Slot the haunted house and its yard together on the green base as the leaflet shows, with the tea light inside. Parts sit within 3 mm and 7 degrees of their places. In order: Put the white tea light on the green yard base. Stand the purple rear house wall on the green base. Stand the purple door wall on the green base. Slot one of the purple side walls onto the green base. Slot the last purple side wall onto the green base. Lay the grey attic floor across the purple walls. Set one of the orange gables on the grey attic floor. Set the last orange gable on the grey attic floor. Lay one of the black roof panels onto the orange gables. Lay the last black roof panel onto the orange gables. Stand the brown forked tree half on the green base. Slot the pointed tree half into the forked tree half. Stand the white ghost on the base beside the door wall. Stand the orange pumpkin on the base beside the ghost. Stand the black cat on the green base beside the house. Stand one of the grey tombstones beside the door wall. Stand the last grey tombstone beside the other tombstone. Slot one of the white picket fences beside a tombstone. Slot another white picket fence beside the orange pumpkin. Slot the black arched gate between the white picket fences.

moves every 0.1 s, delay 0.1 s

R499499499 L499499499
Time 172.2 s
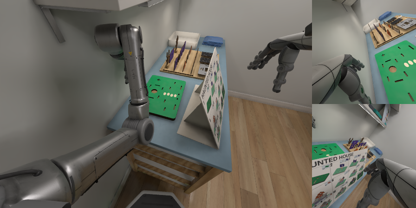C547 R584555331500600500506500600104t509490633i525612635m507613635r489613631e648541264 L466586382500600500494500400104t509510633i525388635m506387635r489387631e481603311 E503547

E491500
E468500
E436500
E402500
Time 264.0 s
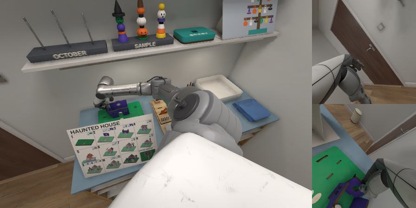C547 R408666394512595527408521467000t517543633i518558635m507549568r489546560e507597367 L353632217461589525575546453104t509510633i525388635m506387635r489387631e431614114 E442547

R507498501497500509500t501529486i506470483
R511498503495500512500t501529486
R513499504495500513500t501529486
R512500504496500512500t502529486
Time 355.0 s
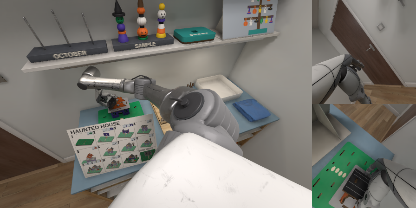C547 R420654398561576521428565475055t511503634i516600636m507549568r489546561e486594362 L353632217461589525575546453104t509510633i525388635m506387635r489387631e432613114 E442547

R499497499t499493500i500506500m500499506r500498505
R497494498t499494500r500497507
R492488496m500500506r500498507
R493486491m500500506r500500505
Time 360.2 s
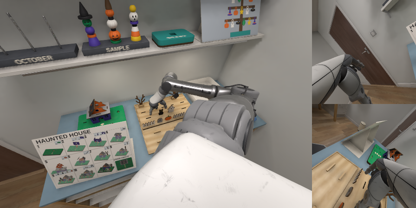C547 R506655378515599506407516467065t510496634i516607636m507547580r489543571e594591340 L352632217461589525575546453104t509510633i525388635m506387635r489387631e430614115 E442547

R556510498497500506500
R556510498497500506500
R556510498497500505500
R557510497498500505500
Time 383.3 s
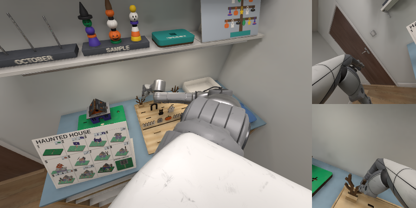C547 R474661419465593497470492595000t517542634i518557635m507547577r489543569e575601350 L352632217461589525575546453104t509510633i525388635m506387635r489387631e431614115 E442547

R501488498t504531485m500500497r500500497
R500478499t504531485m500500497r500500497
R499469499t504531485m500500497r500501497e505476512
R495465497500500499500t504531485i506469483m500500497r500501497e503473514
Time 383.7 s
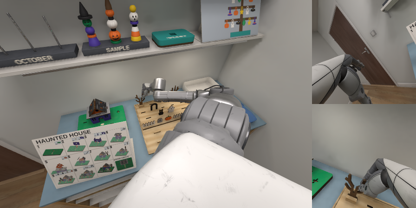C547 R474657418464593497470491595000t517542634i518558636m507547574r489543565e576598351 L352632217461589525575546453104t509510633i525388635m506387635r489387631e431614115 E442547

R482468493501499495500t504531485m500500497e490480518
R468475488502499492500t504531485m500500497r500501498
R456484483504499490500t504531485m500501497
R451492479505498491500t504531485r500501499
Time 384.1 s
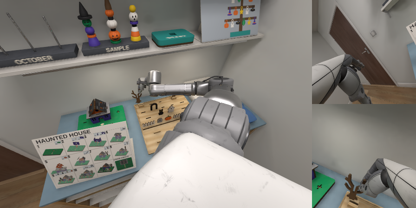C547 R467644416470595499469492595000t517542634i518558636m507547570r489545562e572590358 L352632217460589524575546453104t509510633i525388635m506387635r489387631e430614115 E442547

R452500476507498497500t504531485m500501499r500502499
R458507474509499505500t504531485
R467511475511499511500t504531485e481541481
R473513478511499513500t504531485
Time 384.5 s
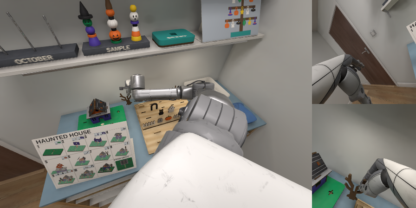C547 R448644407475596508467484593000t517542634i518558636m507549568r489547560e557602360 L353632217461589524575546453104t509510633i525388635m506387635r489387631e431613114 E442547

R476515480512499514500t504531485
R477518480512499513500t504531485
R483520483509499509500t504531485
R489519489505500505500t504531485
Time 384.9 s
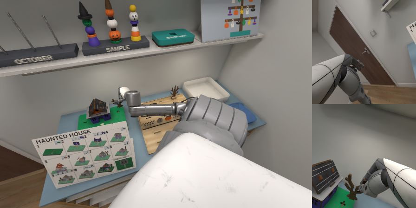C547 R435649399458588524471462588000t517542634i518558636m507549568r489547560e551619348 L352632217461589525575546453104t509510633i525388635m506387635r489387631e431613115 E442547

R495514495502500503500t504531485
R499508498t504531485e498504496
R502504499t504531485
Rt504531485
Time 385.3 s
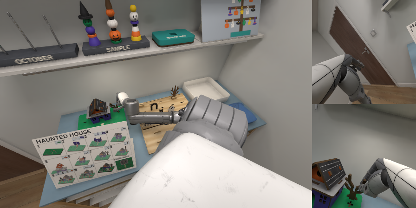C547 R431655397454584527473457586000t517542634i518558636m507549568r489547560e548625342 L353632217461589525575546453104t509510633i525388635m506387635r489387631e431613115 E442547

Rt504531485
Rt504531485
R501499500t504531485
Rt504531485
Rt504531485
Rt504531485
R501499500t504531485
Rt504531485
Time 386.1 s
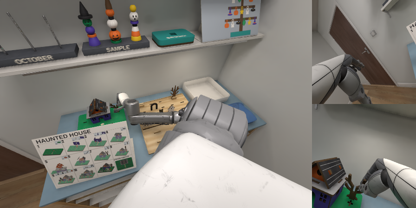C547 R432656397454584527473457586000t517542634i518558636m507549568r489547560e548625342 L352632217461589525575546453104t509510633i525388635m506387635r489387631e431613115 E442547

R501499500t504531485
Rt504531485
Rt504531485
Rt504531485
R501502500500501500500t504531485
R502506499498502501500t504531485
R502507499t504531485
R501506498t504531485
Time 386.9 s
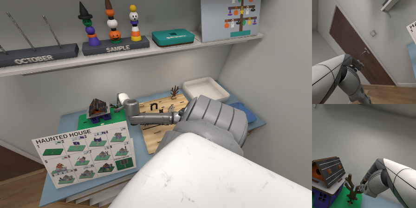C547 R432657397454584527474458587000t517542634i518558636m507549568r489547560e548626341 L353632217461589525575546453104t509510633i525388635m506387635r489387631e431613115 E442547

R501503498t504531485
R502501497t504531485
R502500497t504531485
R502500497499500500500t504531485
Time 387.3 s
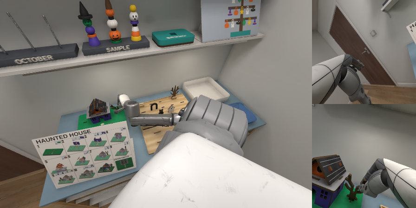C547 R432659396454584527475458587000t517542634i518558636m507549568r489547560e548627340 L353632217461589525575546453104t509510633i525388635m506387635r489387631e431613115 E442547

R501499499498500499500t504531485
R500498502496500498500t504531485
R498497506493500498500t504531485
R497496509491500497500t504531485
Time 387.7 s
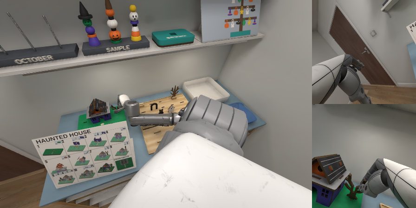C547 R432659396455586524474462589000t517542634i518558636m507549568r489547560e548626341 L352632217461589525575546453104t509510633i525388635m506387635r489387631e431613115 E442547

R497496510489500496500t504531485
R497497511489500496500t504531485
R497498512490500496500t504531485
R497500512490500496500t504531485e489483519
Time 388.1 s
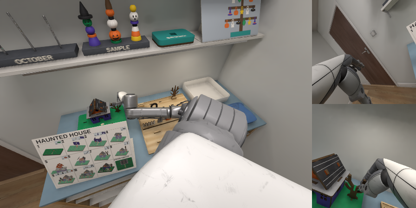C547 R431659400459590511473476593000t517542634i518558636m507549568r489547560e545620349 L352632217461589525575546453104t509510633i525388635m506387635r489387631e431613115 E442547

R498500509493500497500t504531485e491486515
R499500504497500498500t504531485
Rt504531485
R501498499t504531485
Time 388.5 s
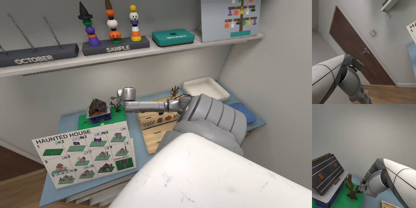C547 R430660403463593501472487595000t517542634i518558636m507549568r489547560e542615354 L353632217461589525575546453104t509510633i525388635m506387635r489387631e431614115 E442547

Rt504531485
Rt504531485
Rt504531485
Rt504531485
Rt504531485
R501497499t504531485
Rt504531485
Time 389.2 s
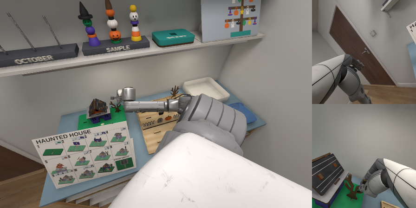C547 R430659403463593501472487595000t517542634i518558636m507549568r489547560e542615354 L353632217461589525575546453104t509510633i525388635m506387635r489387631e431613115 E442547

R501498499t504531485
Rt504531485
Rt504531485
R500499500499500500500t504531485
R499500504496500499500t504531485
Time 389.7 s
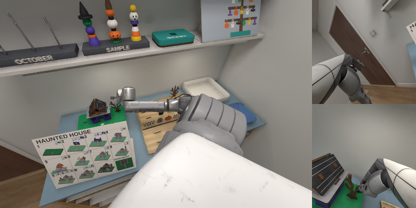C547 R430659403463593502472487595000t517542634i518558636m507549568r489547560e542615354 L353632217461589525575546453104t509510633i525388635m506387635r489387631e431613115 E442547

R498501507494500497500t504531485i506470484
R499501505t505531485
R500501501t505531485
Rt505531485
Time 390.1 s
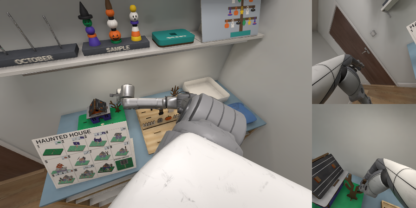C547 R429660405465594496471494596000t517542634i518558636m507549568r489547560e540613357 L353632217461589525575546453104t509510633i525388635m506387635r489387631e431614115 E442547

Rt505531485
Rt505531485
Rt505531485
Rt505531485
Rt505531485
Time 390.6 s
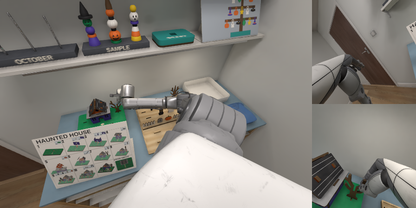C547 R429660405466594496471494596000t517542634i518558636m507549568r489547560e540613356 L353632217461589525575546453104t509510633i525388635m506387635r489387631e431614115 E442547

Rt502516494i503484493
R501498500t500499500i500499500
Ri500501500
R501498499
Rt500500499i500500499
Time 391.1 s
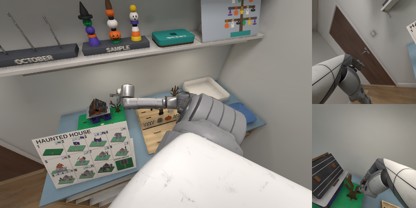C547 R429660405466594496471494596000t517540634i518560636m507549568r489547560e539613357 L353632217461589525575546453104t509510633i525388635m506387635r489387631e431614115 E442547

Ri500500499
R501498500t499496500i499505500m500500501
R501497500t499492500i499509499m500501504r500498505
R501490499i499508500m500498507
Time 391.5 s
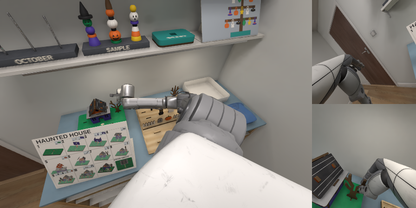C547 R429660405466594496471494596000t517539634i518561635m507549568r489547560e540613357 L353632217461589525575546453104t509510633i525388635m506387635r489387631e431614115 E442547

R502480499t499497500i499504500m500499504r500499506
R505475500m499499506r500499506
R510477502500500499500i500499500m499500506r500499505
R519483506500500497500r500499504
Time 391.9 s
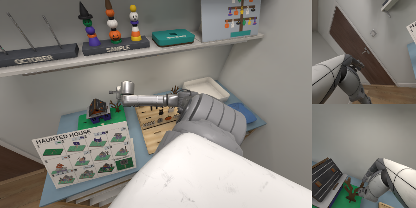C547 R430653405465594496472493596009t516533634i516569635m507547575r489545567e541610358 L353632217461589525575546453104t509510633i525388635m506387635r489387631e431613115 E442547

R530489511502500495500r500499502e520480509
R540494514503499492500m500500501
R547496517504499489500
R549496518504500487500
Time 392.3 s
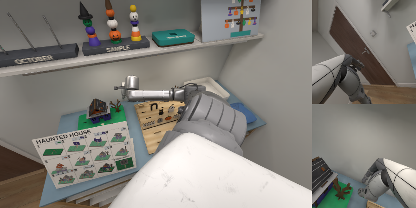C547 R442648409472596499471493595008t516533634i517568635m506547580r489543571e550602362 L353632217461589525575546453104t509510633i525388635m506387635r489387631e431614115 E442547

R550497518505500486500
R549497518506499485500
R549497517506500484500e520471505
R549496516506500484500
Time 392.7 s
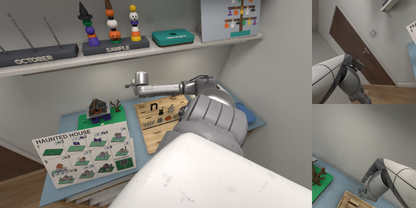C547 R464647418492599506468492595008t516533634i517568635m507547580r489543571e561592364 L352632217461589525575546453104t509510633i525388635m506387635r489387631e431614115 E442547

R550496516506500483500
R550496516506500483500
R550496515506500483500
R550496514506500484500
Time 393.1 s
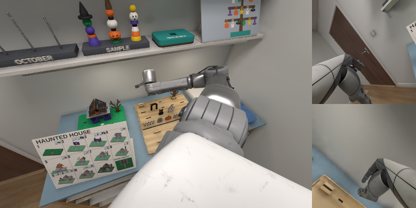C547 R486646425516598515466491594008t516533634i517568635m507547580r489543571e569580364 L352632217461589525575546453104t509510633i525388635m506387635r489387631e431614115 E442547

R551495514505500484500e512474500
R551495514505500485500e512474499
R551495513505500486500e512473498
R550496512504500488500
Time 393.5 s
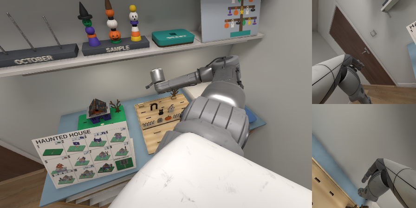C547 R509645432538590522464492593008t516533634i517568635m507547580r489543571e575568364 L352632217461589525575546453104t509510633i525388635m506387635r489387631e431614115 E442547

R547497512503500490500
R538501510502500493500
R526507506
R514509503501500499500
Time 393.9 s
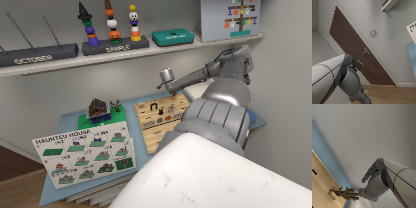C547 R528644438550582526463493592008t516533634i517568635m507547580r489543571e580559362 L352632217461589525575546453104t509510633i525388635m506387635r489387631e430613115 E442547

R506507500
R501503499
R500501498
hold
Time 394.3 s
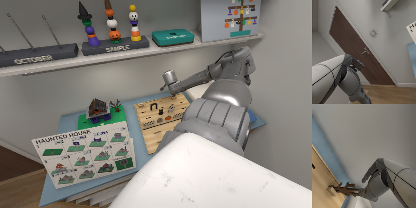C547 R532647439551582527462493592008t516533634i517568635m507547580r489543571e581561361 L352632217461589524575546453104t509510633i525388635m506387635r489387631e430613115 E442547

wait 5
R500499498
hold
R500499499
hold
hold
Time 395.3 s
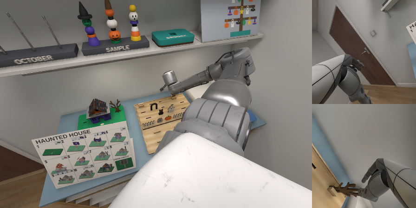C547 R532647439551582527462493592008t516533634i517568635m507547580r489543571e581562361 L352632217461589525575546453104t509510633i525388635m506387635r489387631e430613115 E442547

R500499498e505516494
Re510534487
R501499499e511547481
Re508551479
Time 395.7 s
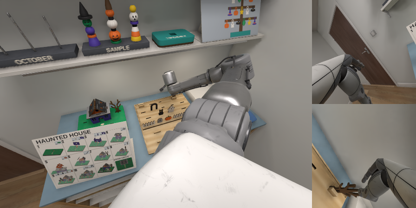C547 R532648439551582527462493592008t516533634i517568635m507547580r489543571e583568359 L352632217461589525575546453104t509510633i525388635m506387635r489387631e431614115 E442547

Re502551479
Re497553477
Re492553477
Re486552477
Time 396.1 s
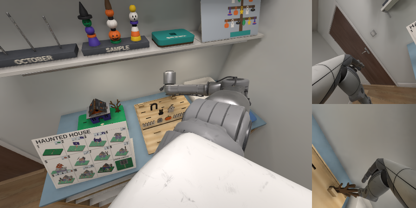C547 R532648439550582527462493592008t516533634i517568635m507547580r489543571e585590349 L352632217461589525575546453104t509510633i525388635m506387635r489387631e430614115 E442547

Re480551477
R500498499e475549477
Re469547478
Re467541481
